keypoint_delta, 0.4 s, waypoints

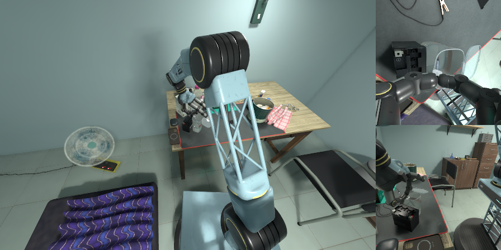R 40 603 645, 42 88 -21, 79 -47 -39, 0, tips 0 -13 157, 30 108 169, 0 8 160, -30 108 169. Base. Head 2 48. Camera 1495, 0 74 67, 100 0 0

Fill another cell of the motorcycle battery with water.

R494490504500500500500500500t500503498i500501500m500497499r500500500 B500500500 E500500
